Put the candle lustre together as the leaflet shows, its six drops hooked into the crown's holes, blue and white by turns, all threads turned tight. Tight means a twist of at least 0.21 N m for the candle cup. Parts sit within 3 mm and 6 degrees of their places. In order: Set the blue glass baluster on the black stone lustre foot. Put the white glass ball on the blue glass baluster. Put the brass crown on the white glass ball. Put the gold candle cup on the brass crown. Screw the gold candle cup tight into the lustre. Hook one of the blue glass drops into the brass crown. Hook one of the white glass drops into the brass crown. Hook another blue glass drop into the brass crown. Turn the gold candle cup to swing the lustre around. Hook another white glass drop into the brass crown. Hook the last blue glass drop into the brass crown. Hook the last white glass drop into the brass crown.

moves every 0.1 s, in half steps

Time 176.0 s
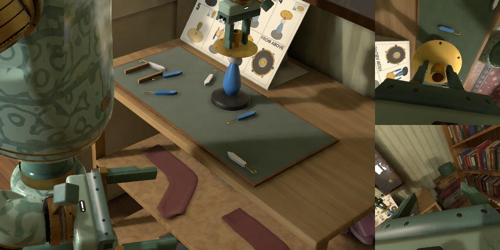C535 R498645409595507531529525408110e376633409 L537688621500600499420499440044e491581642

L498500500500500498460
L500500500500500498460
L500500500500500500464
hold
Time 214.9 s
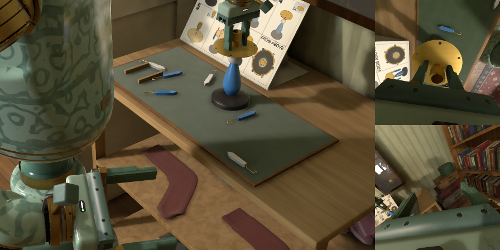C535 R498645409595507531529525408110e376632409 L537689621500600499420500440044e492581642

L500500500500500500460
L500500500500500500460
L500500500500500500464
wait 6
L500500500500500500515
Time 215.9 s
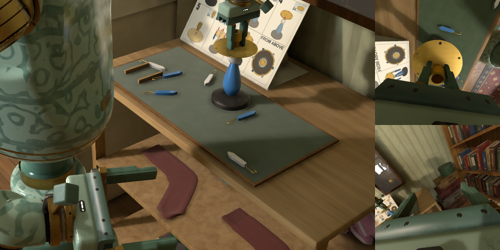C535 R498645409595507531529525408110e376632409 L537689621500600499420500440029e492581642

hold
hold
hold
L500500500500500500460
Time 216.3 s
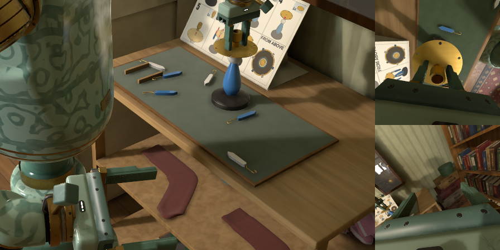C535 R498645409595507531529525408110e376632409 L537689621500600499420500440044e492581642

L500500500500500500460
L498500500498500500471
hold
hold
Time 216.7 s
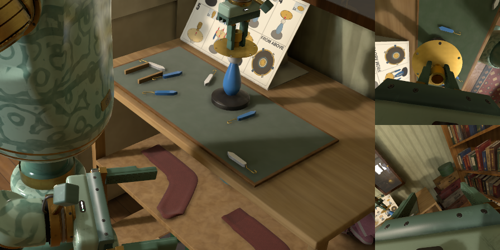C535 R498645409595507531529525408110e376632409 L537689621500600499420499440029e491582642

hold
L500500500500500500500
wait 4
L498500500500500500515
hold
hold
